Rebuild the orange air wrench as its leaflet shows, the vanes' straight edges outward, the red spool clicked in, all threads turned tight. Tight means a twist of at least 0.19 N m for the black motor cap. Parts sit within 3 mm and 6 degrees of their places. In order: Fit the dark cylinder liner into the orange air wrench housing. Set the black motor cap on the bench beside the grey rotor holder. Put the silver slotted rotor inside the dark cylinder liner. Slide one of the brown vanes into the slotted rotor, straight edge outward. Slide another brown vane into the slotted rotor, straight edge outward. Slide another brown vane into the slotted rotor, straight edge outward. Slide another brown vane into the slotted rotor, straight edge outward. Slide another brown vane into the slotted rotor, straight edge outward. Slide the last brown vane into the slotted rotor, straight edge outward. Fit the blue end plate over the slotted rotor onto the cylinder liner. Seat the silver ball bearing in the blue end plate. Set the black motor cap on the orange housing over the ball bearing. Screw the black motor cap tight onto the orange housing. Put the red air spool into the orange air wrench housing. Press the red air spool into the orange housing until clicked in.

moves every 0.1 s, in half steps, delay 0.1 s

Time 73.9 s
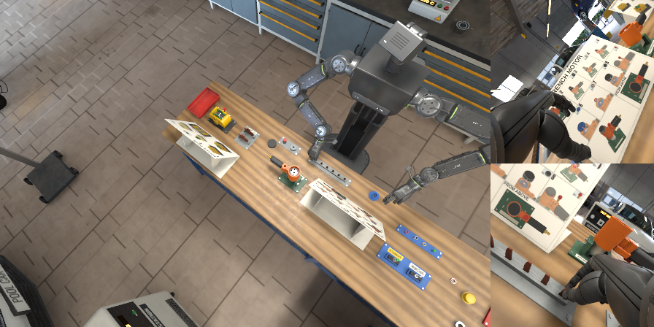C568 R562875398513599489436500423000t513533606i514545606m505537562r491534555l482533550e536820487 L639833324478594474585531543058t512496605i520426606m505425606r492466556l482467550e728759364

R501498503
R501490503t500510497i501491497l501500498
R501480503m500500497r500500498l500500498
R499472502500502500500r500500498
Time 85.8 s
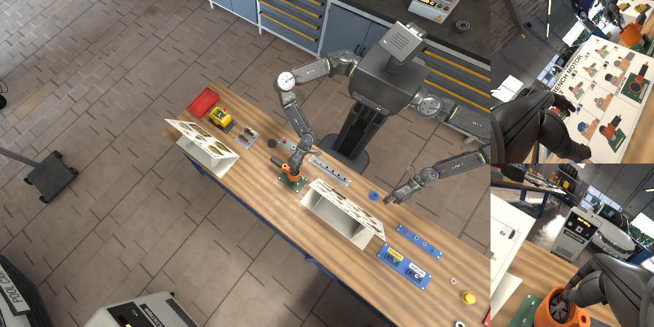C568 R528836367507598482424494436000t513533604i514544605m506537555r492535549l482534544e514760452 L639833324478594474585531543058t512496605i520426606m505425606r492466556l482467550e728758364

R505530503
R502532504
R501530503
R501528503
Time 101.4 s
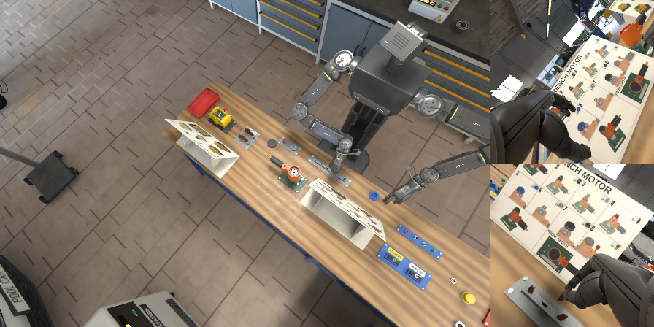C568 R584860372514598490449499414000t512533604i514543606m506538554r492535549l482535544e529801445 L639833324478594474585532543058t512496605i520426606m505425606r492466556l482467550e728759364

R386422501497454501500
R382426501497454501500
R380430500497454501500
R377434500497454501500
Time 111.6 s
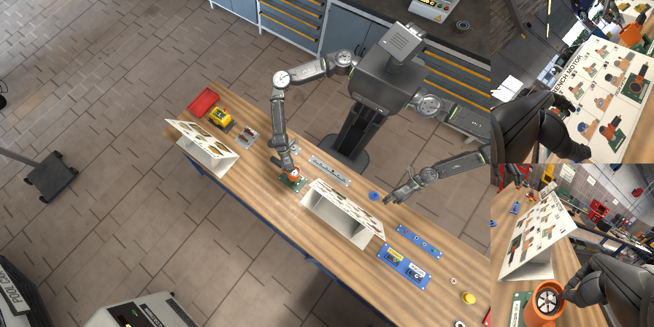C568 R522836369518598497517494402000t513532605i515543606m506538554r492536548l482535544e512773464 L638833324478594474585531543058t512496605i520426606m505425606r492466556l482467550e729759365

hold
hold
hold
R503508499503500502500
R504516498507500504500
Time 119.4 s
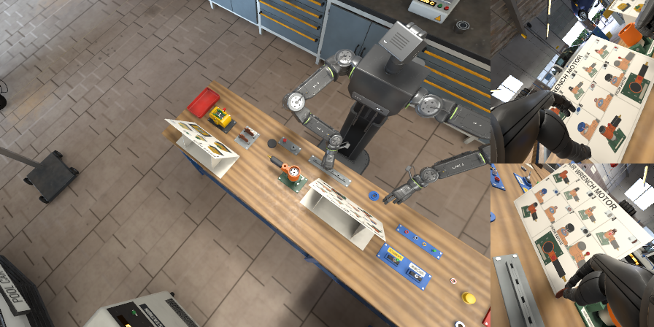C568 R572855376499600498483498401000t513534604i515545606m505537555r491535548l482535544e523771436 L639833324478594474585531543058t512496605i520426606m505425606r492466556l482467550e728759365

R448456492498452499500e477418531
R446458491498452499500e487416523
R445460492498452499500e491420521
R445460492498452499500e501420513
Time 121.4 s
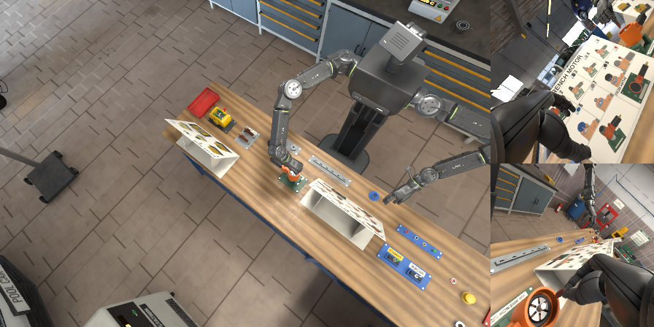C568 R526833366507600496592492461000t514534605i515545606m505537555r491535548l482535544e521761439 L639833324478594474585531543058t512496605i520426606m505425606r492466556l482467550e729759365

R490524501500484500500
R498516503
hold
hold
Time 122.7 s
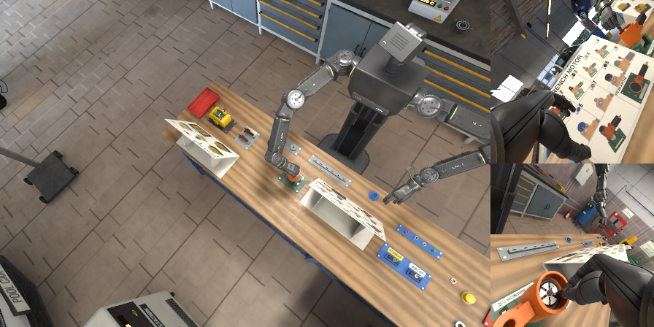C568 R525843366508600496594492468000t514534605i515545606m505537555r491535548l482535544e524770434 L639833324478594474585531543058t512496605i520426606m505425606r492466556l482467550e729759365

hold
hold
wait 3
R501498506
hold
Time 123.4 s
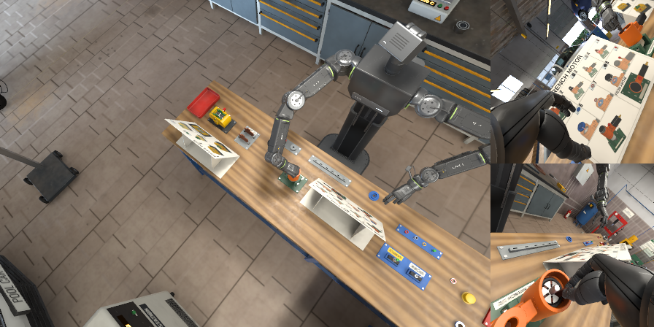C568 R525844366507600496594492468000t514534605i515545606m505537555r491535548l482535544e524771434 L639833324478594474585531543058t512496605i520426606m505425606r492466556l482467550e729759365

hold
hold
hold
R501506503
R501514503t501507498i500493498
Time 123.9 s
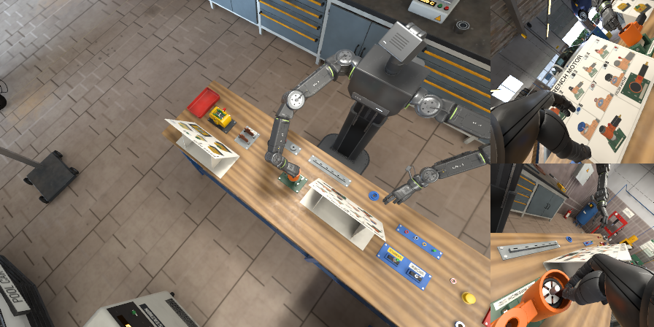C568 R525844366507600496594492468000t514534605i515545606m505537555r491535548l482535544e524770434 L639833324478594474585531543058t512496605i520426606m505425606r492466556l482467550e729759365

R501522503t501502499i500498499
R501522503t500499500i500501500
Rt500499500
Rt500498500i500502500
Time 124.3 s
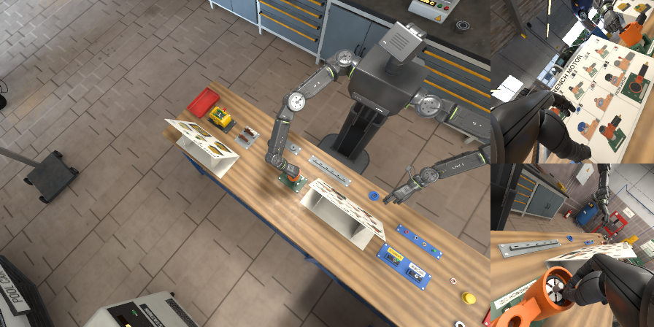C568 R525848366508600496594492468000t513533605i515547606m505537555r491535548l482535544e525773433 L639833324478594474585531543058t512496605i520426606m505425606r492466556l482467550e729759365

R499498504t500497500i500502500
Rt500494500i500505500m500500501r500500501l500500501
Rt500493500i499506500m500499504r500500503l500500502
Rt500495499i499505499m500500505r500500503l500500503
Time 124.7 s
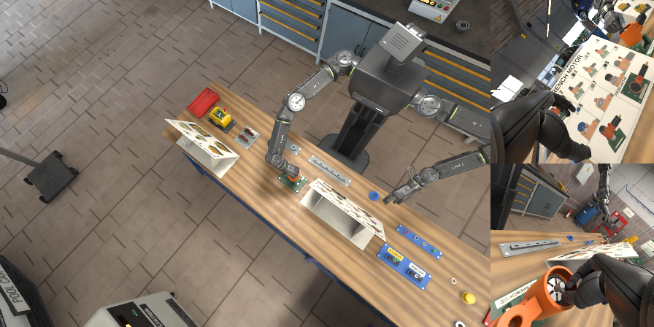C568 R525848366507600496594492468004t513528605i514551606m505537556r491535550l482535545e525773433 L639833324478594474585531543058t512496605i520426606m505425606r492466556l482467550e729759365

Rm500500505r500500503l501498504
Rt499500500i499501500m500499503
R502488504i499500500m500499503r500500502l500499502 L500508507501502498500t500496500i500504500m500505500
R502470504l500500502 L500524514505508496500
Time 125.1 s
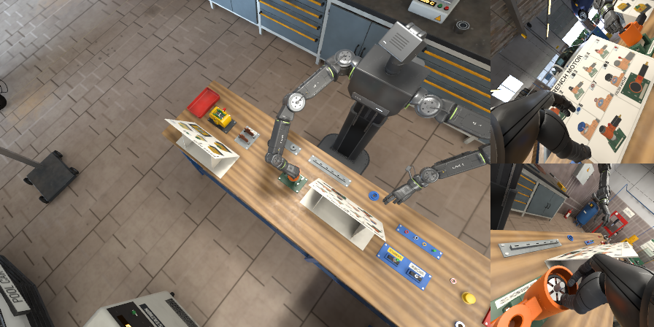C568 R525847366507600496594492468007t513525605i513554606m505536561r491535553l482533549e525773434 L639833324479594474585531543057t512496605i520427606m505426606r492466556l482467550e729759365

R500456507498506499500r500500501 L501548524508514491500t500496500i500504500m500505500
R497456515498516499500r500500501 L501572532512520489500t500499500i500500499m500501500
R492464526498528496500r500499501 L502592540516526484500t500494500i500503500m500503499r500500499l500500499
R489472538494538494500e452470583 L501604546517530482500t500499500i500501500m500501500r500499500l500501500
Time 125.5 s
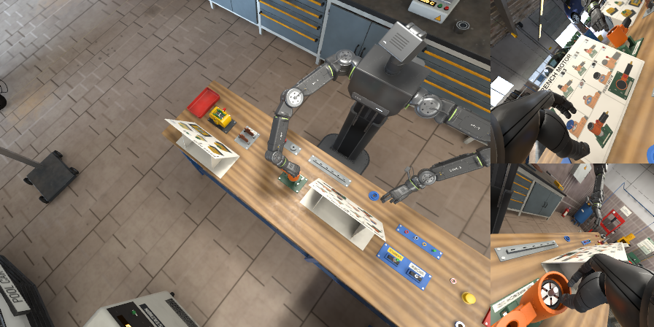C568 R524841368507600495592491461006t512526605i513553605m505536562r491535554l482533550e521767439 L639843328482597482590524536049t512492605i520430605m505431605r492466555l482467550e726763361

R488478547493546493500 L500608550518530481500t500496499i500503500m500503499
R487482552492548494500r500499501 L499610552516530479500t500501500i500499500m500499500r500500501l500500501
R488486554492548494500 L500610550514530478500i500499500
R488490554492548494500 L501606546513530477500i500499500
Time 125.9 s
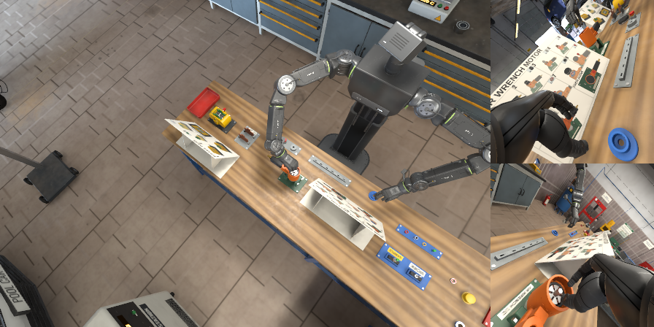C568 R522838375508599489578487439006t512526605i513553605m505536562r491534555l482533550e513762455 L639862336491599494597510522046t512490605i520431605m505431605r492466556l482467550e721772357

R489492553492550497500 L500592536511526481500
R487494552492550497500 L499574523507520486500r500500499
R486492553492550497500 L498548513
R488494554492548497500 L500526507502506497500
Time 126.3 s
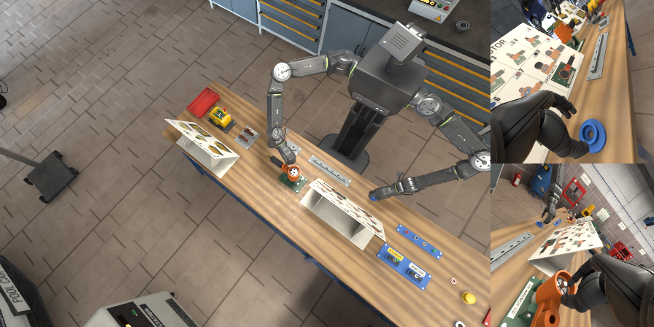C568 R520837382506598483561483422006t512526605i513553605m505536562r491534556l482533550e511759466 L639874340499600499599501510047t512491605i520431605m505431605r492466556l482467550e716779353

R489494555491548499500 L501508503501502498500
R491496554491548499500
R489496553490548501500
R490496551490548501500
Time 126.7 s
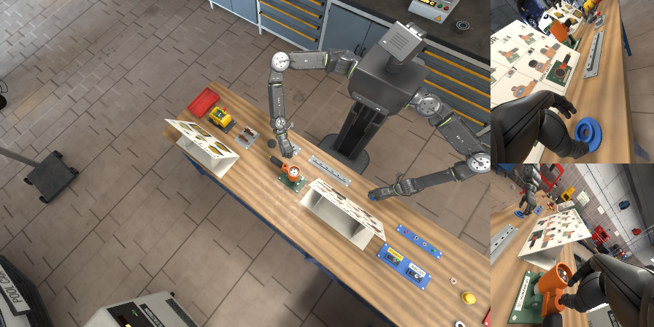C568 R518836391500597476534478409006t512526605i513553605m505536562r491534556l482533550e510755482 L639877341500600500600500509047t512491605i520431605m505431605r492466555l482467550e714780352

R488496550492548502500e506490559
R490496551492548502500
R489500553496548502500
R491500554495548504500e512538575
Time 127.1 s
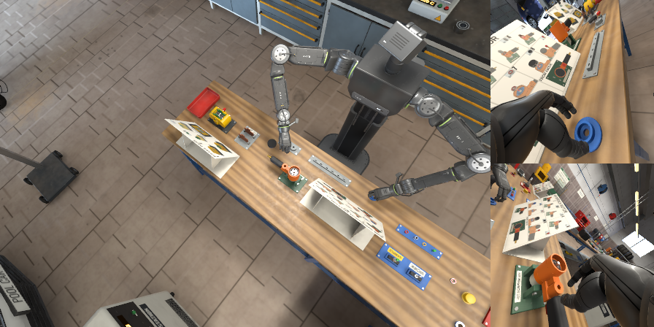C568 R516836399492596472508473404006t512526605i513553605m505536562r491534556l482533550e511755493 L639877341500600500600500509047t512491605i520431605m505431605r492466555l482467550e714780352

R489498553495548504500e516550578
R489498553492548504500e520558578 L501500503e500500500
R484498564495544504500e531552580
R480496585495534504500e543540601
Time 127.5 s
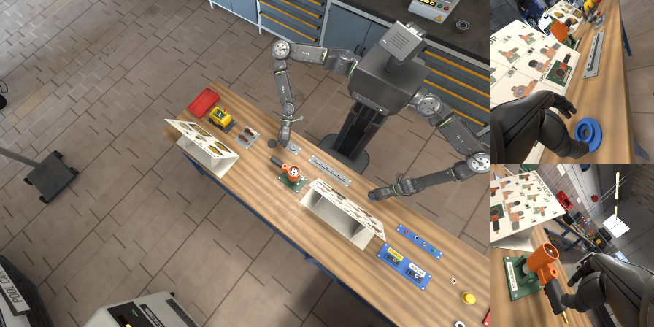C568 R513835407483595473483470406006t512526605i513553605m505536562r491534556l482533550e514763506 L639877341500600500600500509047t512491605i520431605m505431605r492466555l482467550e714780352

R471494608498524503500e563528619
R467492625e578516629
R468492620e580506618
R474492600
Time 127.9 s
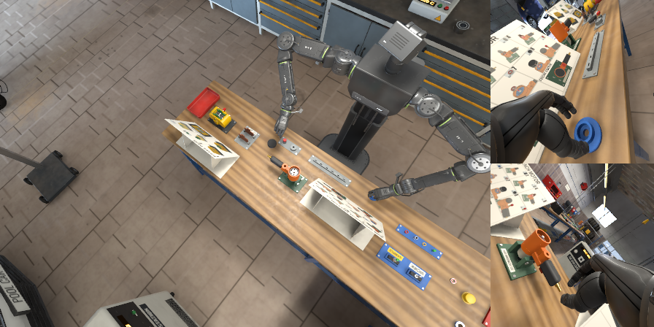C568 R508834426478594474473469409006t512526605i513553605m505536562r491534556l482533550e526767526 L639877341500600500600500509047t512491605i520431605m505431605r492466555l482467550e714780352

R482494570
R490494537
hold
R499498504
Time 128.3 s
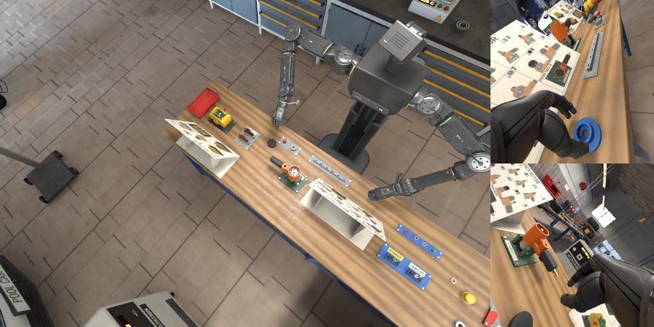C568 R506834435478594474473468409006t512526605i513553605m505536562r491534556l482533550e532766533 L639877341500600500600500509047t512491605i520431605m505431605r492466555l482467550e714781352

hold
hold
hold
hold
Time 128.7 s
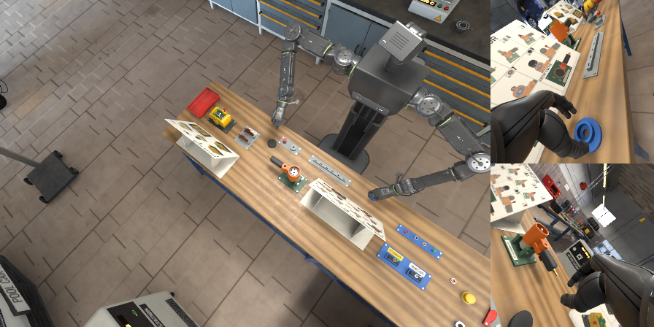C568 R506834435478594474473469409006t512526605i513553605m505536562r491534556l482533550e532766533 L639877341500600500600500509047t512491605i520431605m505431605r492466555l482467550e714781352

R503500499
R504502498
hold
hold
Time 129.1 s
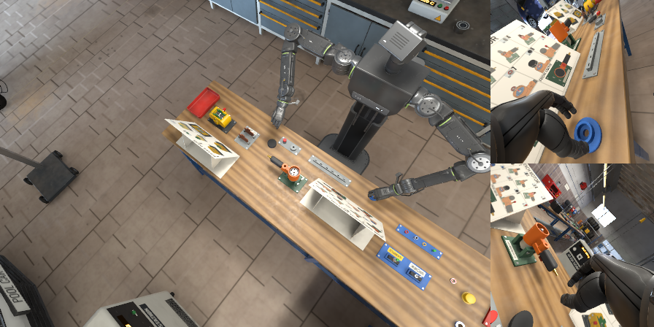C568 R506834434478594474473469409006t512526605i513553605m505536562r491534556l482533550e532766533 L639877341500600500600500509047t512491605i520431605m505431605r492466555l482467550e714781352

hold
L503510502
L506522502
L506532502
L506532502
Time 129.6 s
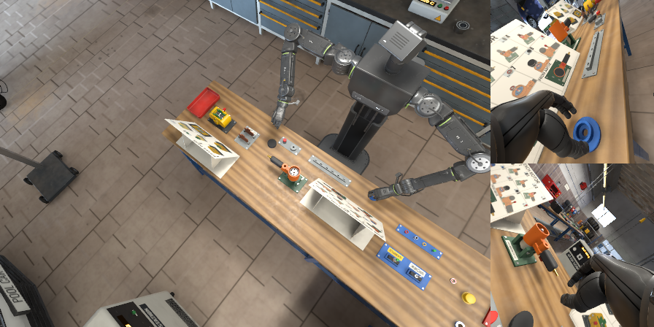C568 R506834434478594474473469409006t512526605i513553605m505536562r491534556l482533550e532766533 L639879341500600500600500509047t512491605i520431605m505431605r492466555l482467550e713782352

L504522501
hold
hold
hold
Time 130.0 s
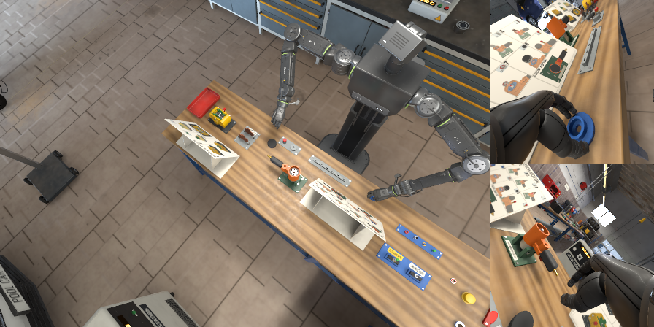C568 R506834434478594474473469409006t512526605i513553605m505536562r491534556l482533550e532766533 L640882341500600500600500509047t512491605i520431605m505431605r492466555l482467550e712784352

Lt500497500i500503500m500503500
Lt500495500i500505500m500505500
Li500505500
Lt500496500i500505500m500505500
Lt500496500i500505500m500505500
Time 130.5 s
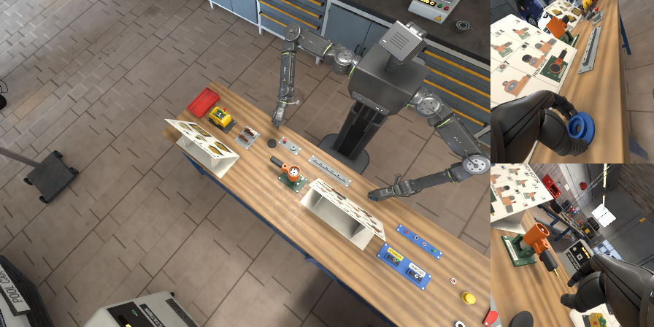C568 R506834434478594474473469409006t512526605i513553605m505536562r491534556l482533550e532766533 L640882341500600500600500509037t512486605i520436605m505436605r492466555l482467550e712784352

Lt500496500i500505500m500505500
Lt500495500i500505500m500505500
Lt500499500i500501500m500501500
Lt501494498i500502499m500502499l501500499
Lt501489498i499504499m500504499r500500498l501500498
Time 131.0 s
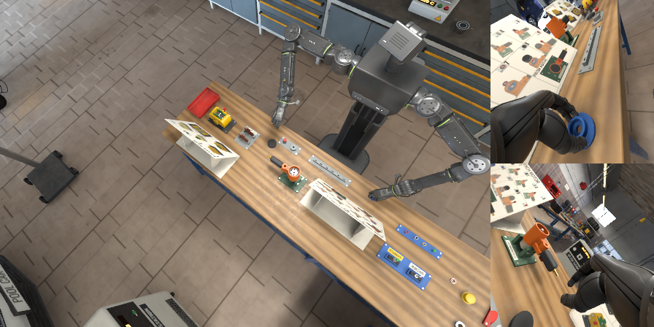C568 R506834434478594474473469409006t512526605i513553605m505536562r491534556l482533550e532766533 L640882341500600500600500509032t513484605i520440605m505439605r492466555l482467550e712783352

L501498503t501487497i499506499m500505498
L501490503r500500497l501500498
L499478502i499507499m500506498l501500498
L493466503r500500498
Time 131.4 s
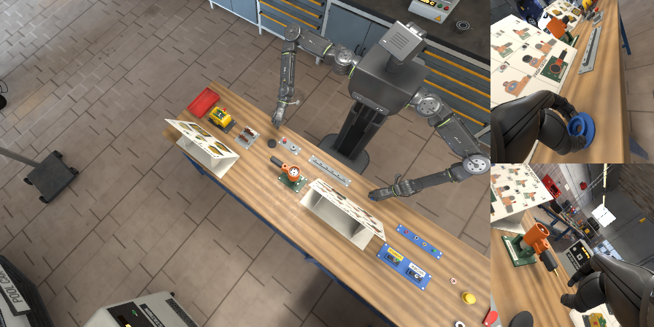C568 R506834434478594474473469409006t512526605i513553605m505536562r491534556l482533550e532766533 L640881341500600500600500509030t513482604i520440605m505440605r492466552l483467548e712783352

L481456507r500500498l500500498
L455444513
L431434521500502500500r500500498l500500498
L406430526
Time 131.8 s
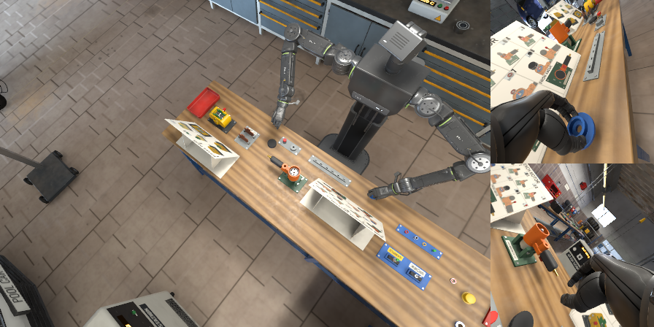C568 R506834434478594474473469409006t512526605i513553605m505536562r491534556l482533550e532766533 L636874342500600500600500508030t513482604i520440605m505440605r492467551l482467546e713781352

L392432529500502500500t500488498r500500498l500500498
L384436531500502500500
L381438531
L378440532499502502500e423534468
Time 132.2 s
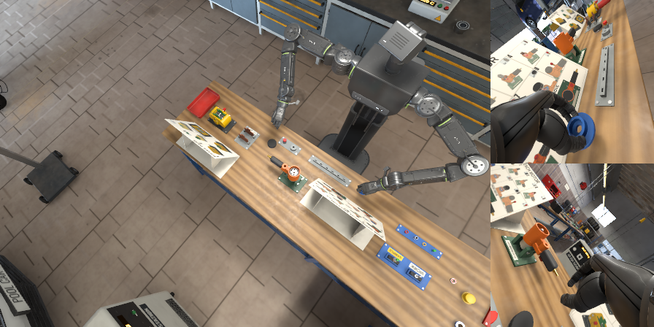C568 R506834434478594474473469409006t512526605i513553605m505536562r491534556l482533550e532766533 L616862347501600500600499507030t512482604i520440605m505440605r492467549l482467544e706786349

L378444532499504502500r500499499l500499499
L378446532
L377448533
L377450533501502503500
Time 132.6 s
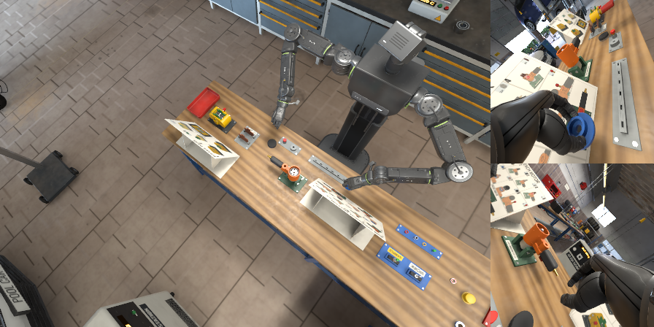C568 R506834434478594474473469409006t512526605i513553605m505536562r491534556l482533550e532767533 L595854352500600500600500505030t512482604i520440605m505440605r492466548l482466543e690792344

L376452535t501488498r499499499l500499500
L375452532499502502500
L374454534500504500500
L374456534e367502501
